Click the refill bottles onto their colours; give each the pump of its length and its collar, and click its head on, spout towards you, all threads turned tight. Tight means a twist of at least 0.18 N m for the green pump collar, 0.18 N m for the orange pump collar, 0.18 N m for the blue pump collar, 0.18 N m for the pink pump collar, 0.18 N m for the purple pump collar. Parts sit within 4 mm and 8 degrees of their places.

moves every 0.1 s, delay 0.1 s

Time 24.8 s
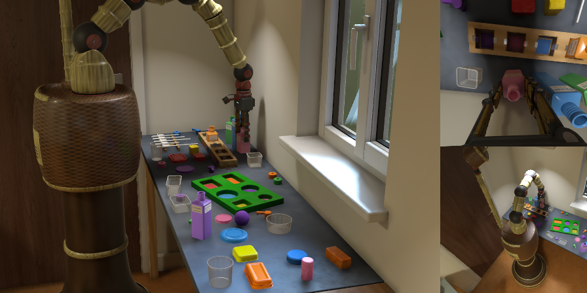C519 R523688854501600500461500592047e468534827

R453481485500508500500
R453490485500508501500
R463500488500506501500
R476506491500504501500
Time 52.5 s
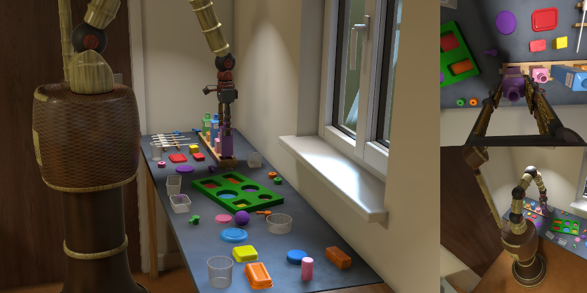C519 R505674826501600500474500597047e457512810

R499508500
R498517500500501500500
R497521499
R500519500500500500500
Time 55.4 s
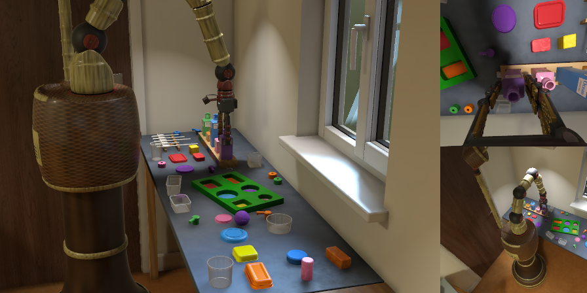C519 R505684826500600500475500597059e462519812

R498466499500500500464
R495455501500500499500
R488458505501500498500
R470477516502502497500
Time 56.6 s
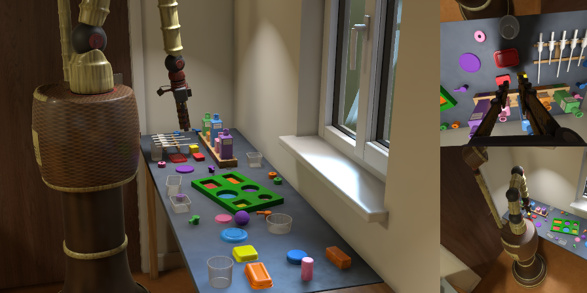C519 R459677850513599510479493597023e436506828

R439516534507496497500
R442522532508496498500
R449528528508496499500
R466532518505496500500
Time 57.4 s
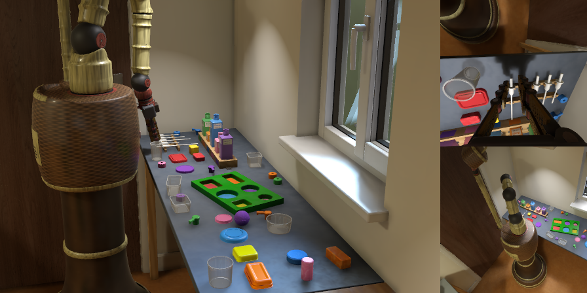C519 R428697867516596522471484594023e417526852

hold
R500507499
R502515498500501500500
R502518498
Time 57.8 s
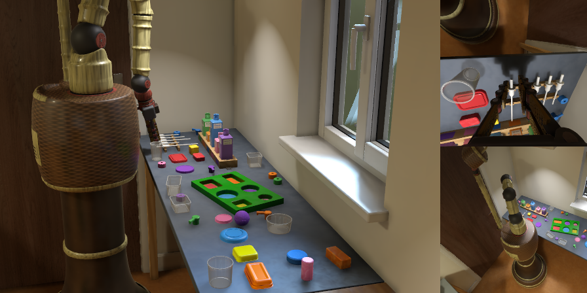C519 R428699867516596522471483594023e417527853

R501516499500500500477
R499509498
hold
hold
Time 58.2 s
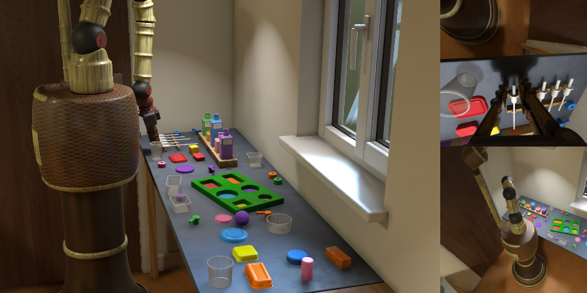C519 R428705867516596522471484594023e419534855

hold
hold
hold
hold
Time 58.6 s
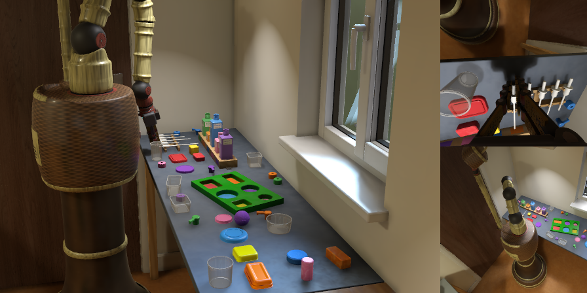C519 R428705866516596522471484594007e419534855

hold
hold
hold
hold
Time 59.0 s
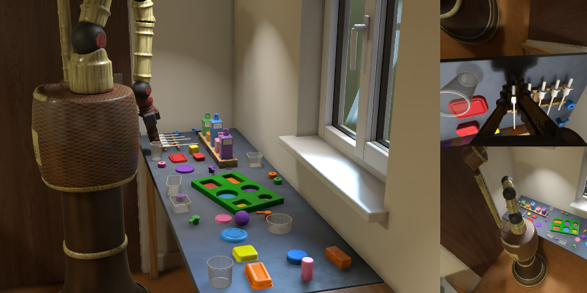C519 R428705866516596522471484594006e419534855

R500481499
R502463499500502501500
R507451497501512505500
R512450495500523509500
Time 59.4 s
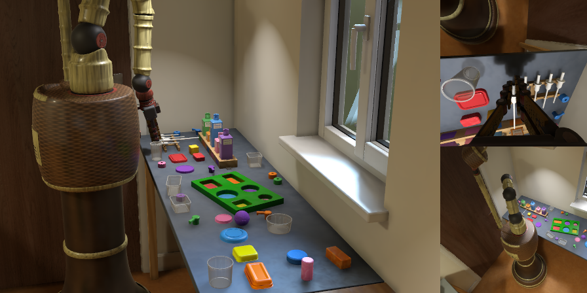C519 R429695867515596522474483595006e418526852

R518452494497531511500
R522456494494535511500
R524462495493534511500e505471481
R524468494493532510500e507479483
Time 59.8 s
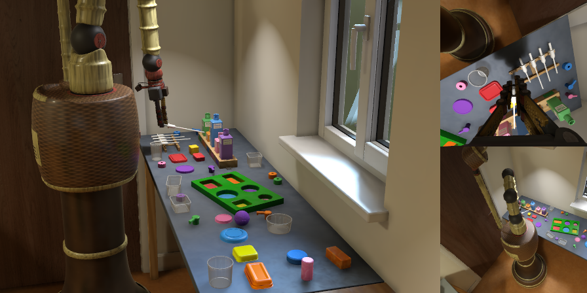C519 R437676865508599511521487597006e418507840

R523472491496529510500e511485483
R522473493501526510500
R519473494505523511500
R520472494508524513500
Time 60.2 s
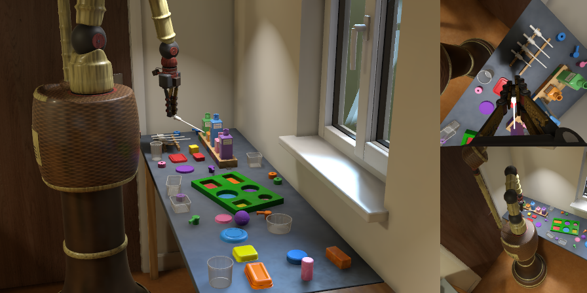C519 R446665863496600507559496580006e422499830

R523470494512527516500
R525469496517529517500
R525468496521529516500
R524469496524528514500
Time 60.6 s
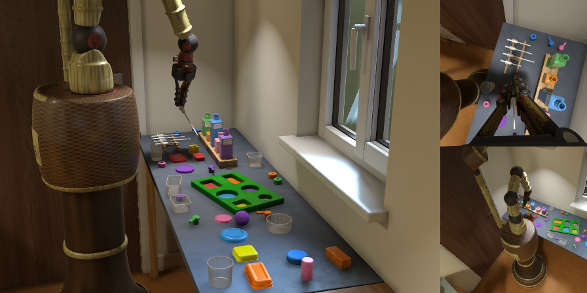C519 R456652862481593531586501550006e426496815

R524469496525527512500
R524469495526527509500
R525469495527527506500
R526468495528528502500
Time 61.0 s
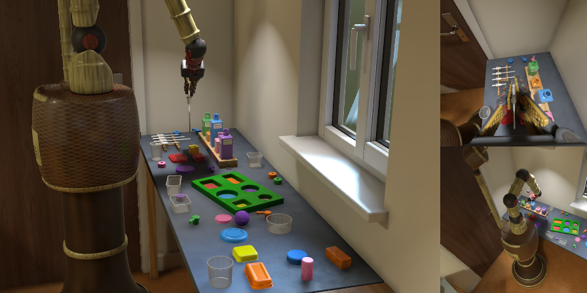C519 R467639861487571569599505513006e428498800

R527467495528528499500
R529465494526528494500
R530464493523529489500
R527469493517526487500
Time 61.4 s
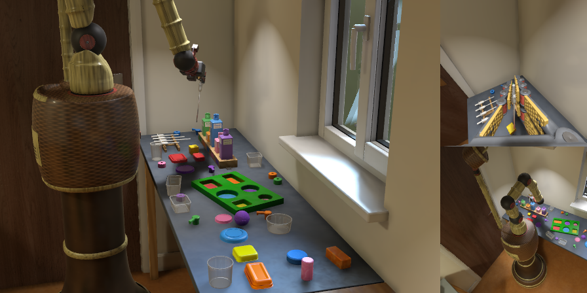C519 R480625859523539589596504474006e424502791

R522480495511520489500
R514491497505512493500
R505498499502505497500
hold
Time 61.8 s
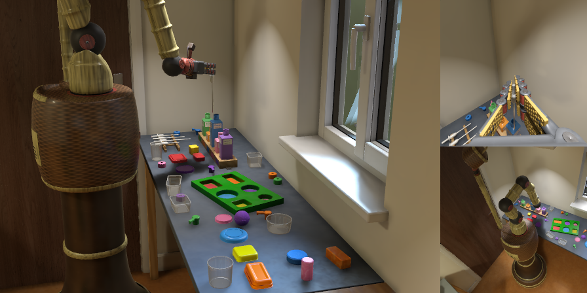C519 R490618857549521585587496451006e419505792

hold
hold
hold
hold
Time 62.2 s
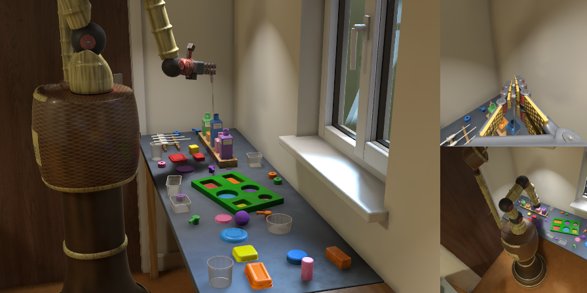C519 R489618857549521585587496450006e419506792

R498499499
hold
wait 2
R502499506
R506499513
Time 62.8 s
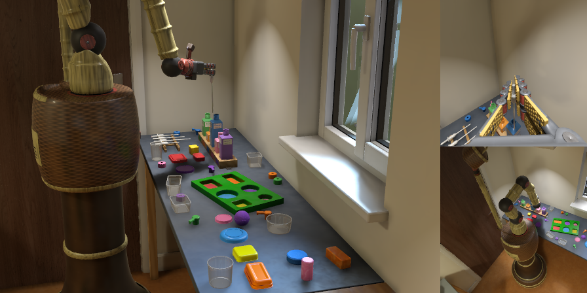C519 R489618858549521585587496451006e419506792

R508499516
R506499514500500501500
R503501508
R500506501
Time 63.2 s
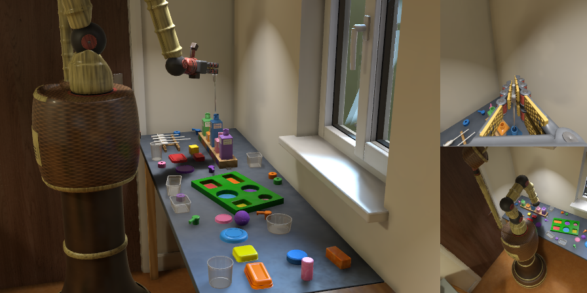C519 R492619864549522585587497451006e421507795

R498517498
R498527498
R500533499
R500536499
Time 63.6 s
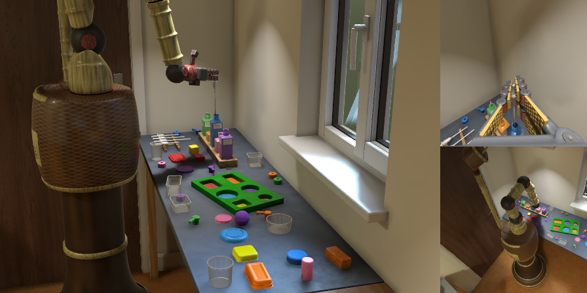C519 R492628864549521585587497451006e426512797

R499536498
R498535498
R498534498e526531507
R499534498e532529508
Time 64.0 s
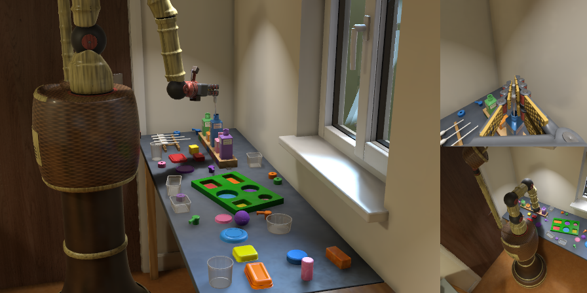C519 R492644865549521585587497451006e435525799

R500529498
R500521499
R498516499
R497514499
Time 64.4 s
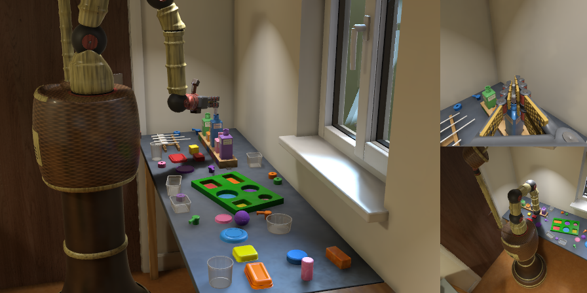C519 R492655865549521585587497451006e445536802

R497516498
R497516498
R497509498
R497502498
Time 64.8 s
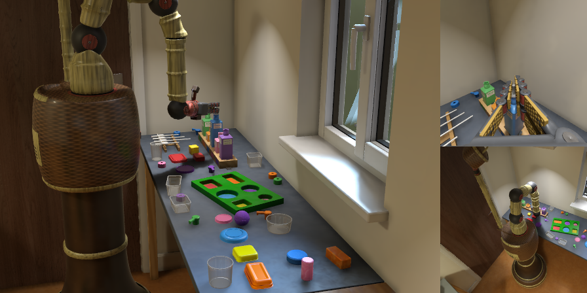C519 R493662865549521585587497451006e447543803

hold
hold
R499498499500500500500
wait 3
R499498499500500500515
hold
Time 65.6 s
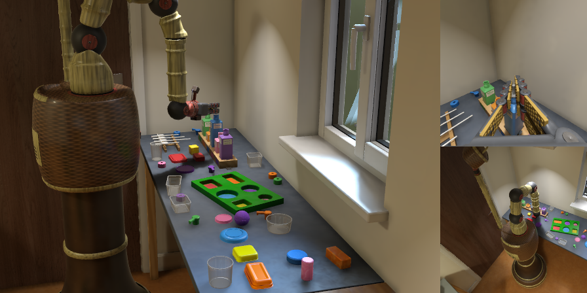C519 R493662865549521585587496450006e447544803

hold
hold
hold
hold
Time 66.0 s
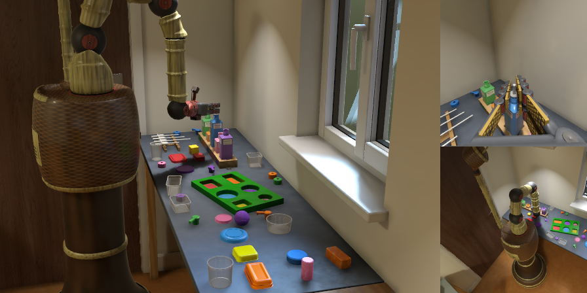C519 R492662865549521585587496450016e447544803

hold
hold
hold
hold
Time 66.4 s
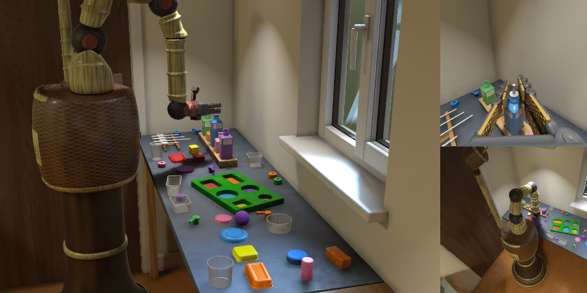C519 R493662865549521585587496450021e447543803

hold
hold
R500498498500500501500
hold
hold
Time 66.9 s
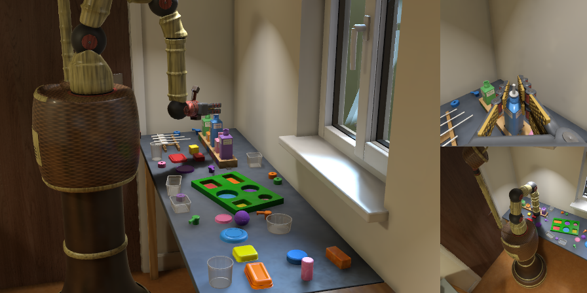C519 R493662865549521584587497450021e447543803

hold
R498484499500500500503
R494471500500498500500
R479473511498487503500
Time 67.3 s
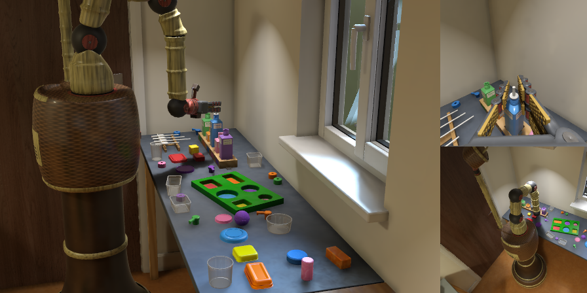C519 R492658865549522585587497451021e447541802

R461487522494474506500
R451502530489464505503
R447514532484458503503
R447519530480456498503
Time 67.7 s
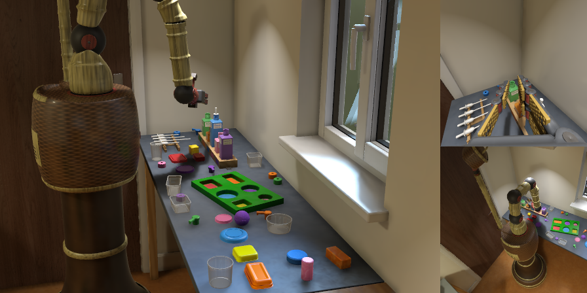C519 R475655874512534593599499488021e445530802

R448519527477456493500
R450517526476457487500
R453516525477457483500
R455515524479458479500
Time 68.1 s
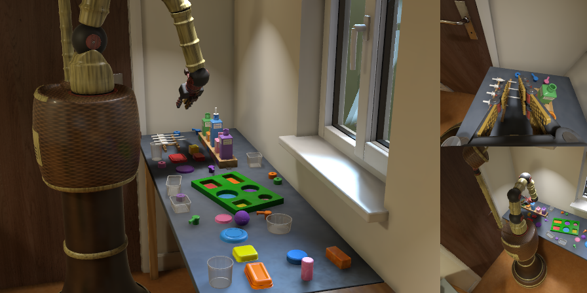C519 R454663886465564569586493550024e444523816

R457515523481459477500
R457515523483460475500
R459516523486461473500
R461519522489462473500
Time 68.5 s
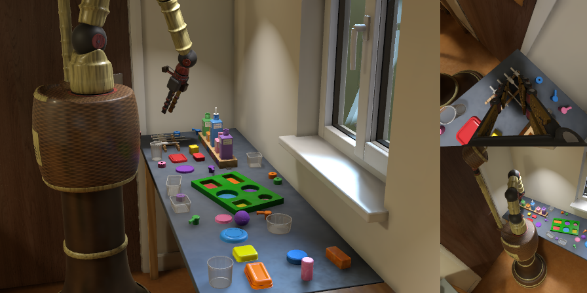C519 R436671895465590525539490592024e430516837

R463524520492463474500
R469532517494466478500
R475540515495469481500
R483541509497478487500
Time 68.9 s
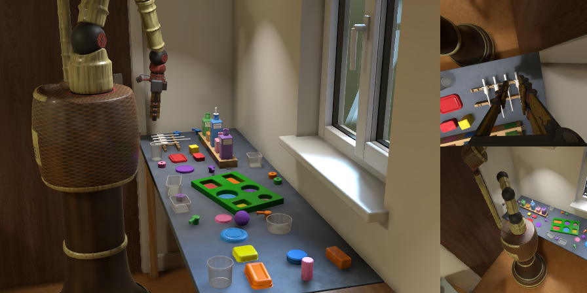C519 R422683904492600502484496599024e412518857

R491536504499490495500
R498523499500498499500
R500509497
hold
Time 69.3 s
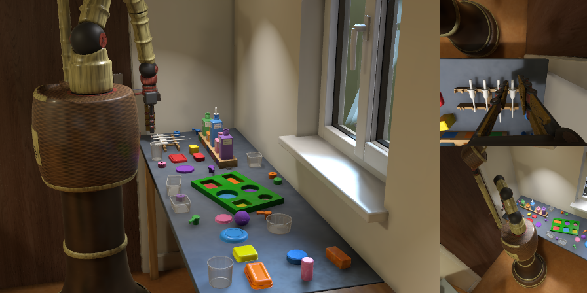C519 R418697907500600500470500595024e406530868

hold
R500500498
R502507498
R503514498500501500500
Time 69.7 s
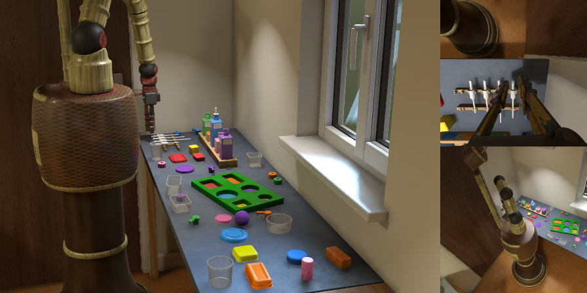C519 R418697906500600500470500595024e406530868

R502518498
R500516498500501500476
R499509498
hold
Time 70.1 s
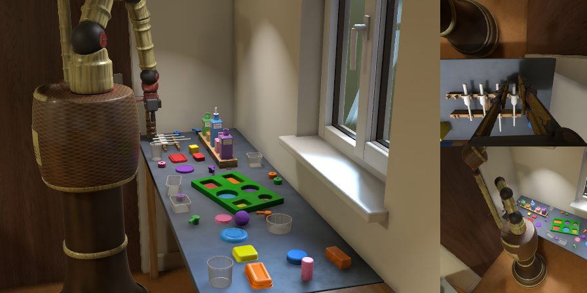C519 R419705906500600499471501596024e408537870

hold
hold
hold
hold
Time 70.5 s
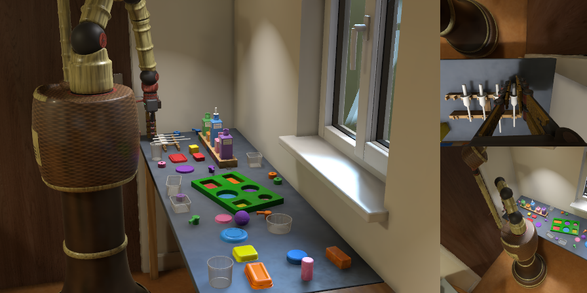C519 R419705906500600500471500596009e408537871

hold
hold
hold
hold
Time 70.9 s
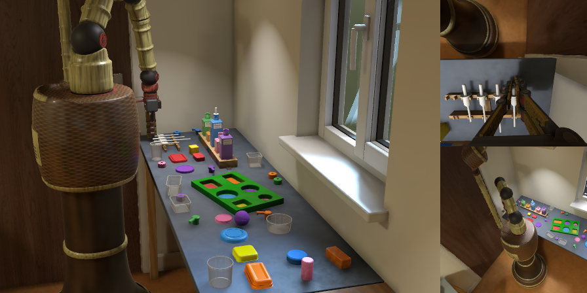C519 R419705906500600500471500596006e408537871

hold
R500481498
R501463496500498500500
R507452490497488498500
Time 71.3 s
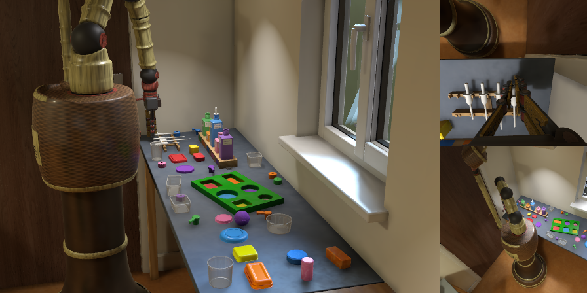C519 R419700906500600500471500596006e407535870

R513454480492477496500
R520460473487470495500
R525469468482467494500
R528476465479467492500
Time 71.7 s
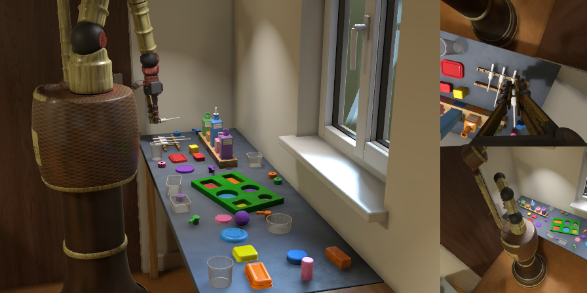C519 R425683897507599489441513579006e406520862

R528480466478468491500
R528481465477468491500
R528481465476469491500
R528482467475470491500
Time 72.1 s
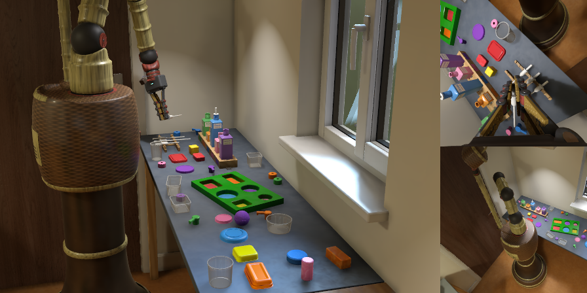C519 R438675883529590468416540536006e405518862

R529482469474470491500
R530482471473471491500
R531482472472472490500
R532482473471473490500
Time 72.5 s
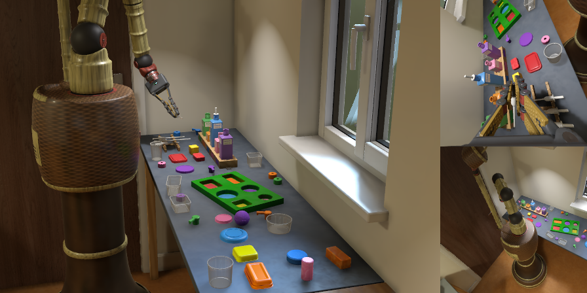C519 R451668871555570455417553481006e402521864

R533481474470474490500
R535480475470475490500
R537480476469476490500
R541479476468477490500
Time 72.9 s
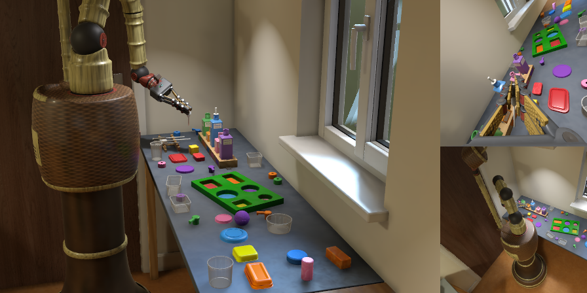C519 R466660861580542457441544433006e403528868

R544478476468478490500
R548477475468479489500
R550476475470480489500
R542485479477485491500
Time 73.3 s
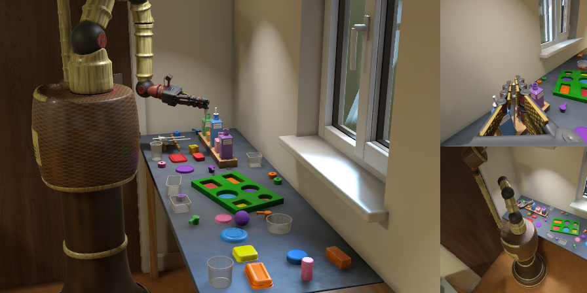C519 R486651852595512472471512405006e415537867

R530494484485491493500
R514498491
R503498496498499498500
hold
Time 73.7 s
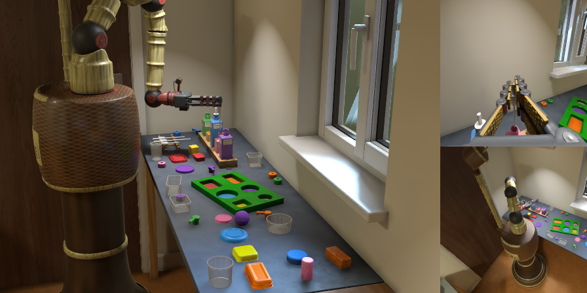C519 R497649847598500482482496402006e429544861

R499499499
R500502498
R501514497
R501527498
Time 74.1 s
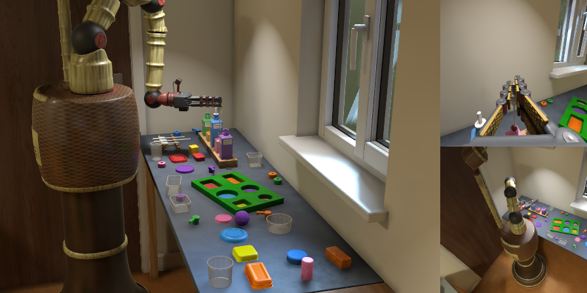C519 R497650847598500482482496402006e430545861

R500536499
R499537499
R498531498
R498525498
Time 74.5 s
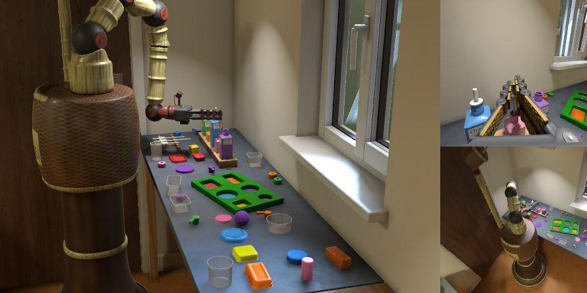C519 R497665847598499482482496402006e432560864

R499520498
R499517498
R499516498
R499515499
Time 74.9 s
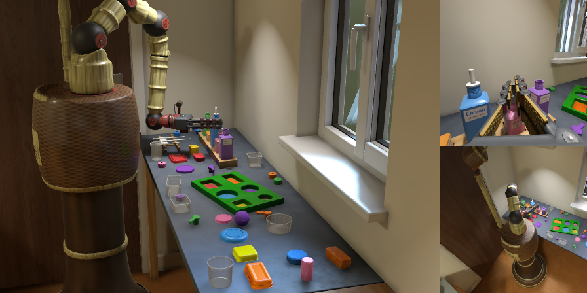C519 R497674847598499482482497402006e433570865

R498509499
hold
hold
R499498499500500500500
